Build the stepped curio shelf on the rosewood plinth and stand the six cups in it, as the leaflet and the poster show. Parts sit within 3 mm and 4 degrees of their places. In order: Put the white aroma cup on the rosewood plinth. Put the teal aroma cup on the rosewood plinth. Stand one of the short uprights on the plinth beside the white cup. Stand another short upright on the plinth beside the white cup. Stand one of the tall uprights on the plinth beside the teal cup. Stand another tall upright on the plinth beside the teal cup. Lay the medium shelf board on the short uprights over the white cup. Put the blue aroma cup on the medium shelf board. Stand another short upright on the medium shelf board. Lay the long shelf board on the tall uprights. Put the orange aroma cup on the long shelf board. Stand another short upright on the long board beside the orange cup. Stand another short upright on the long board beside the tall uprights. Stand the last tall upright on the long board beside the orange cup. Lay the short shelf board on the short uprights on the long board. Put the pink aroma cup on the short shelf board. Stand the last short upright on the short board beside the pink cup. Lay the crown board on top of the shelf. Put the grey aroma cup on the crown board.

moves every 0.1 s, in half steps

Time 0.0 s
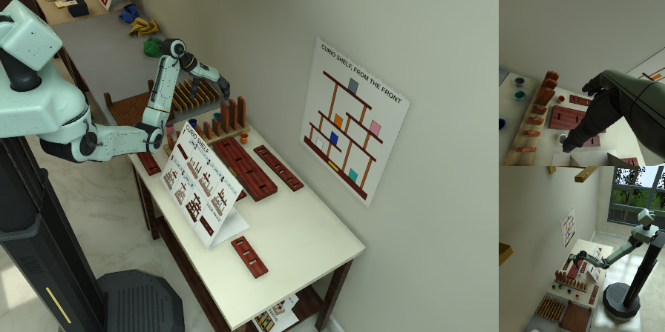C546 R470754597500600500598500520115t519487648i527625649m505626650r484626645e418754526

hold
Rm500498500
Ri497500500m500477498r500488501
Ri495500500m501448482r500451492
Ri493500499m502436455r502430465
Rm502454450r503441438
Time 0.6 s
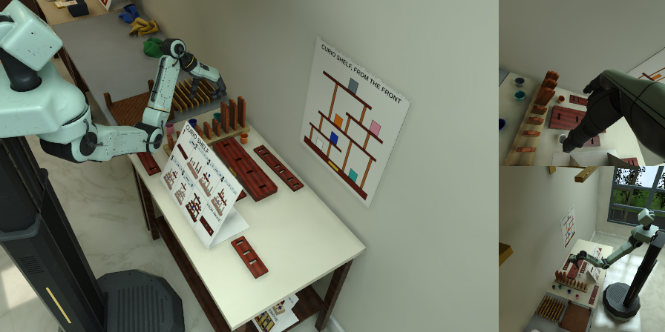C546 R470754597500600500598500520086t519487647i521622649m506562618r484562623e418754526

Rm502481465r503473445
Rr501495471
Rm500499492r500500491
Rr500500498
Rm500500496 B500500498
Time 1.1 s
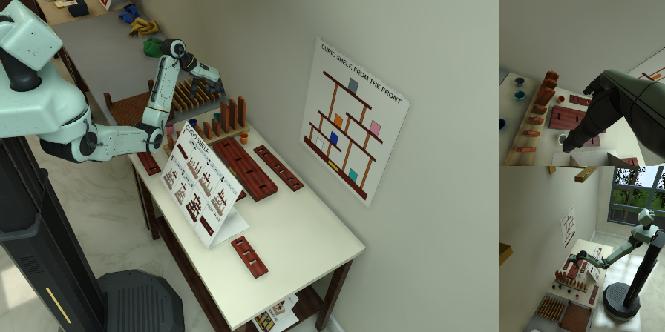C546 R470754596500600500598500520080t520487647i520621650m508552591r486548580e418754526

B500500494
B500500488
B500500481
B500500475
R502500497 B500500470
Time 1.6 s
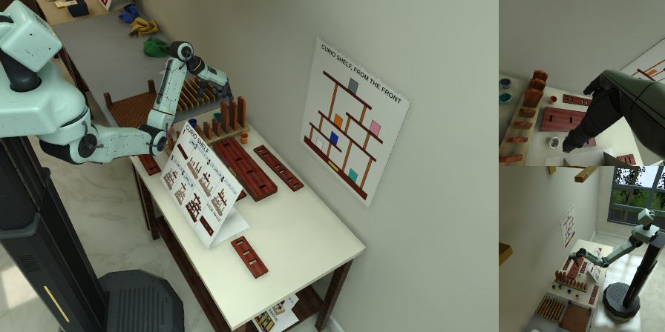C546 R479754589500600500599500514080t520487647i520621650m508553590r486548580e422754523

B500500465
B500500459
B500500454
B500500450
B500500446
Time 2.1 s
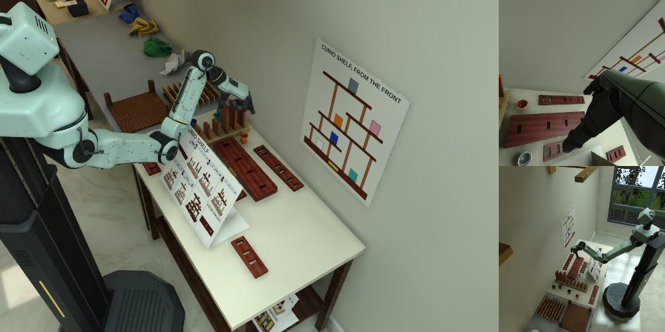C546 R502754568500600500600500497080t520487647i520621650m508553590r486548580e433754514

R501498498 B500500443
B500500439
R501500498 B500500436
B500500435
B500500434
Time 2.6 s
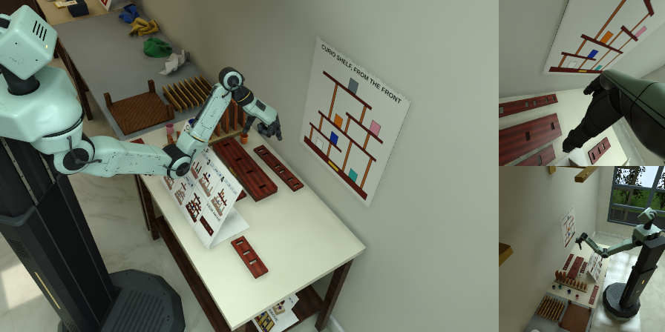C546 R527754533500600500596500473080t520487647i520621650m508553590r486548580e447754497

B500500432
B500500431
B500500433
B500500433
B500500434
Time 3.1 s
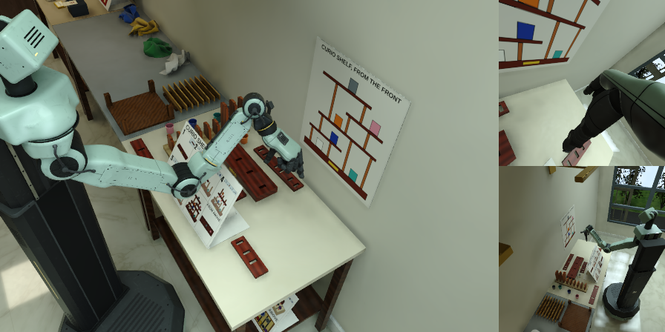C546 R544754489500600500586500449080t520487647i520621650m508553590r486548580e457754475

B500500435
B500500438
B500500441
B500500445
B500500448
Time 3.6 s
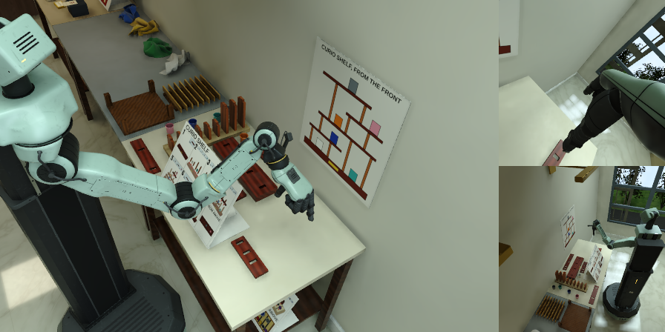C546 R548754448500600500572500430080t520487647i520621650m508553590r486548580e461754454

B500500452
B500500456
R501500502 B500500462
B500500467
B500500473
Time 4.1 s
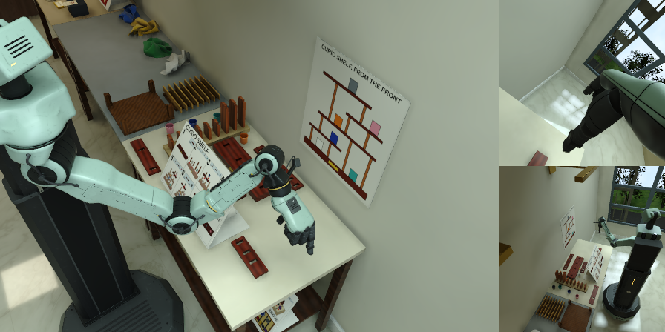C546 R546754423500600500561500421080t520487647i520621650m508553590r486548580e460754439

B500500478
B500500484
R499498503 B500500490
hold
B496500500
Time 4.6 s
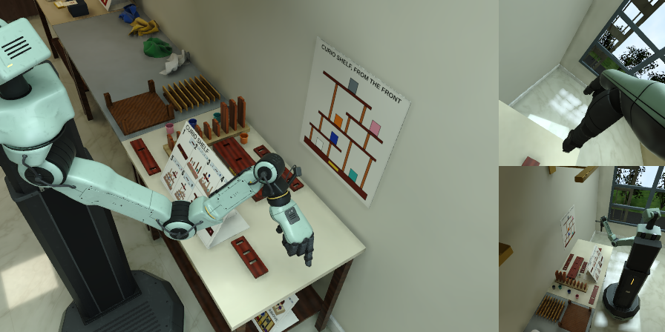C546 R545754414500600500557500418080t520487647i520621650m508553590r486548580e460754434

B488500500
B480500500
B472500500
R497498504 B465500501
B458500500
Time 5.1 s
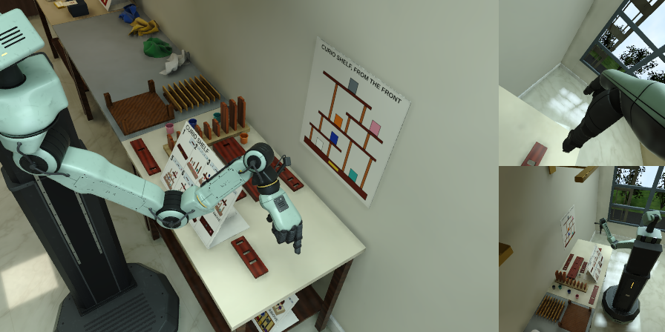C546 R537754426500600500557500418080t520487647i520621650m508553590r486548580e453754445

B452500500
B447500500
B444500500
B441500500
B439500500
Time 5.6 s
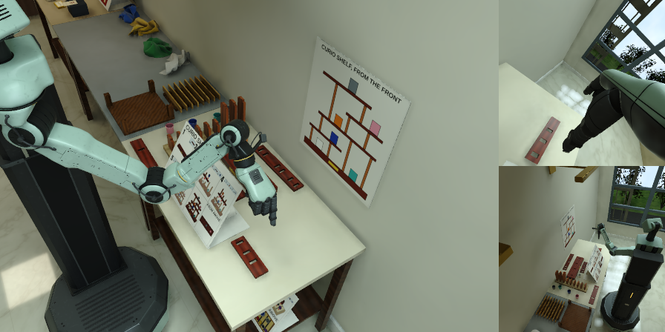C546 R519754451500600500557500418080t520487647i520621650m508553590r486548580e436754469

B439500500
B440500500
B442500500
B445500500
B449500500
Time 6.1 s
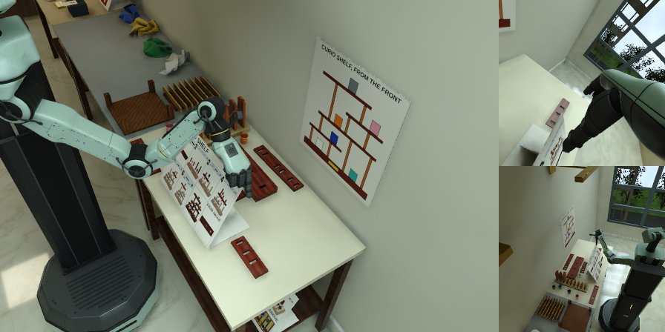C546 R501754478500600500557500418080t520487647i520621650m508553590r486548580e417754496

B454500500
B460500500
B467500500
B474500500
B483500500
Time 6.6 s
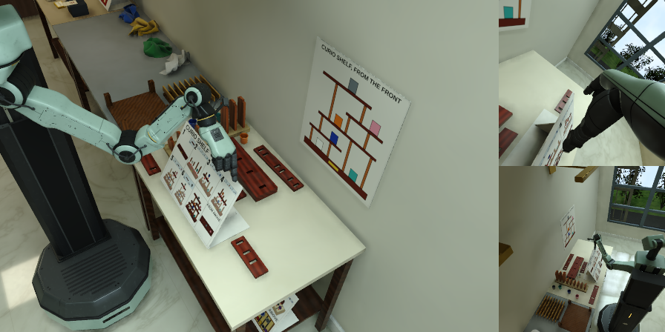C546 R490754493500600500557500418080t520487647i520621650m508553590r486548580e405754513

B491500500
B498500502
B500500508
B500500518
B500500528
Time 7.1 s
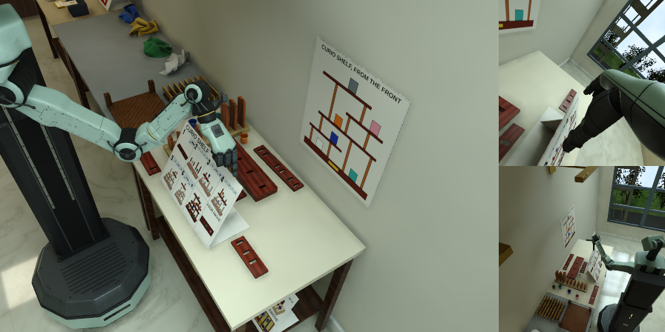C546 R490754500500600500560500420080t520487647i520621650m508553590r486548580e404754517

R499498507 B500500536
B500500543
B500500550
R500500500 B501500556
B500500559
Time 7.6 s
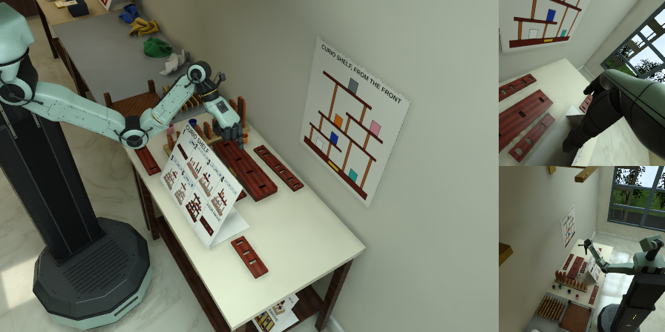C546 R493754534500600500574500433080t520487647i520621650m508553590r486548580e405754533

R499500503 B500500562
B500500564
B500500564
B500500562
B500500559
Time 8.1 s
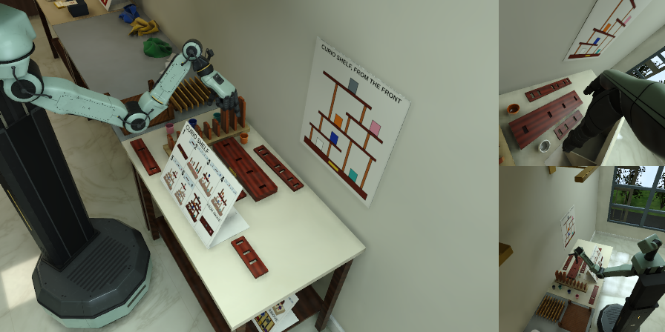C546 R486754577500600500588500452080t520487647i520621650m508553590r486548580e401754555

B500500555
B500500550
B500500543
B500500535
R500498496 B500500526
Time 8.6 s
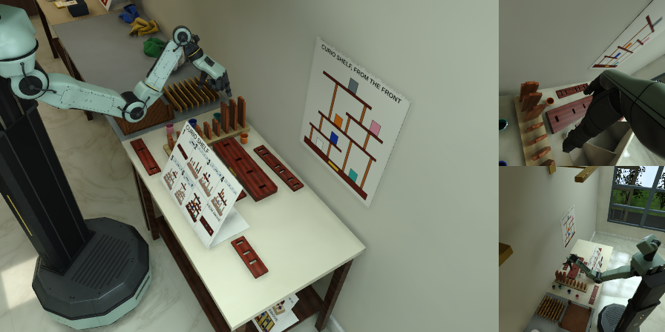C546 R475754606500600500595500468080t520487647i520621650m508553590r486548580e395754571

B500500518
R503500496 B500500509
hold
hold
R498522486500504500500t500501500i499500500 B500500500
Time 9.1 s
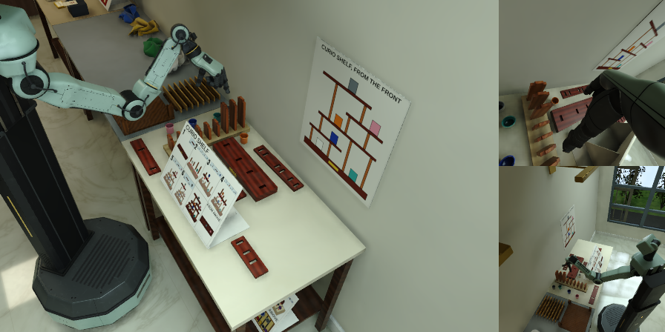C546 R474755609500600500595500470080t520487647i520621650m508553590r486548580e394754573

R498548471500510500500t500504501i500497500
R497572457500516500500t500507501i500494500
R496584449500518500500t500509501i500491500
R496592445500520500500t500510500i500490500
R496594445500520500500t500510500i500490500
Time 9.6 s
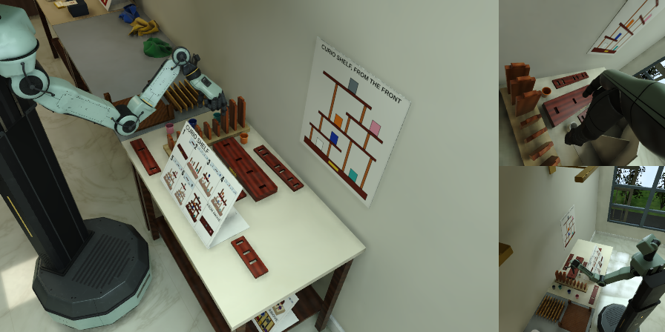C546 R473777596500600500589500455062t520499649i520608650m508553590r486548580e387765564

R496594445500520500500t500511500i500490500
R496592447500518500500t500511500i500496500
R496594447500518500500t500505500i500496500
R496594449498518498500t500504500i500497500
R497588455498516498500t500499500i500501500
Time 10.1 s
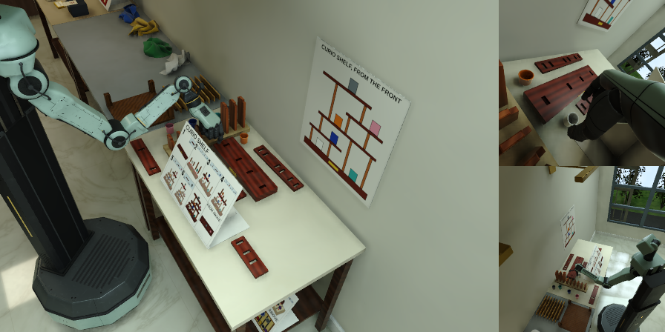C546 R472803581500600500580500440046t520510649i520600650m508553590r486548580e378776553

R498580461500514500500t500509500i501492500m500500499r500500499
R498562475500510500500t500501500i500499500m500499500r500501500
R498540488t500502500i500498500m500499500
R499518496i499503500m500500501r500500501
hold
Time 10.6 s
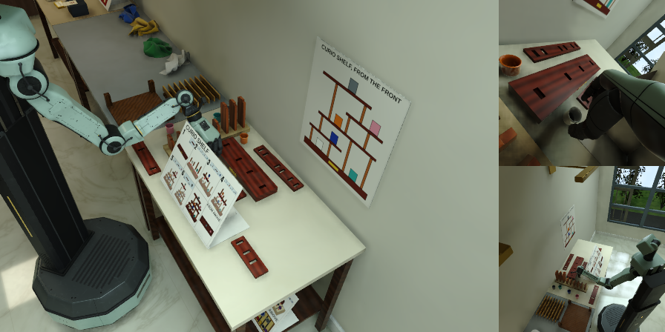C546 R471815577500600500576500435042t520513649i519598650m508552590r486549580e375779549

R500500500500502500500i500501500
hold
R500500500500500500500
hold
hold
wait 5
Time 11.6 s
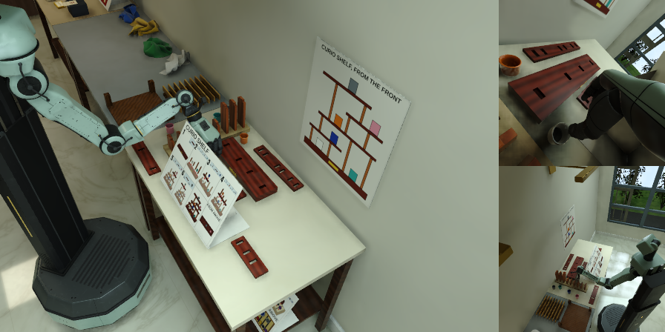C546 R471815577500600500576500435043t520514649i520599650m508552590r486548580e375779549

R495496505500490500500t500503500i500497500
R490492515500480500500t500505500i500495500
R484490522500472500500
R482488526500466500500t500509499i501492499m500500498r500500498
R480490527500464500500t499500500i500499500m500500499r500500499
